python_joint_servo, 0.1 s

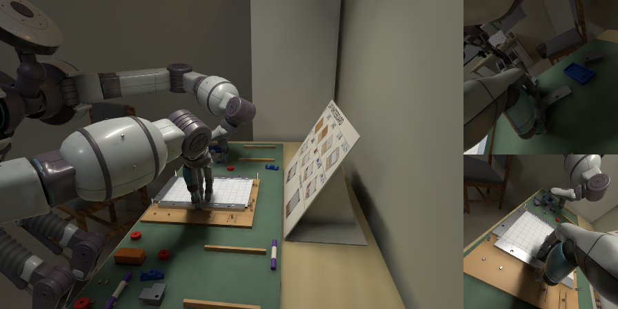R joints 116 50 -80 104 106 -65 -42, 706 -117 829, 1 -2 -100, 1 100 -2, 30, tips 20 32 153, 30 82 154, 6 83 154. L joints 129 43 -103 93 119 -106 -132, 661 240 790, -3 1 -100, 100 -4 -3, 10, tips 24 -35 133, 26 -78 135, 8 -54 91. Torso joints 279. Base. Camera 933 -871 1242, -16 93 -34, 99 16 -4
right.servo_j([2.024, 0.879, -1.402, 1.809, 1.856, -1.128, -0.725])
right.gripper.move(0.030)
right.move_thumb(0.020, 0.032, 0.153)
right.move_index(0.030, 0.082, 0.154)
right.move_middle(0.006, 0.083, 0.154)
left.servo_j([2.244, 0.758, -1.792, 1.616, 2.080, -1.852, -2.307])
left.gripper.move(0.010)
left.move_thumb(0.024, -0.035, 0.133)
left.move_index(0.026, -0.078, 0.135)
left.move_middle(0.008, -0.054, 0.091)
torso.move(0.279)
base.move(0.000, 0.000, 0.000)

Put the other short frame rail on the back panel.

right.servo_j([2.059, 0.882, -1.402, 1.808, 1.888, -1.154, -0.733])
right.gripper.move(0.032)
right.move_index(0.030, 0.085, 0.155)
left.servo_j([2.241, 0.757, -1.793, 1.615, 2.079, -1.850, -2.309])
left.gripper.move(0.006)
left.move_thumb(0.025, -0.038, 0.132)
left.move_index(0.026, -0.076, 0.134)
left.move_middle(0.008, -0.054, 0.087)
